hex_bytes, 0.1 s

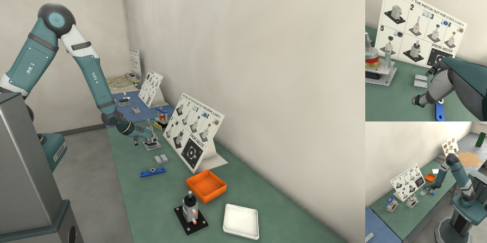R -189 486 802, -2 95 32, 100 0 8, 45, tips 15 5 125, 15 87 126, 6 44 74. Base. Camera 587, -1 41 91, 100 3 0

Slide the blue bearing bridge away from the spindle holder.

6F681781B79D8818F6A008008338008067D28008007FF7ED800800800
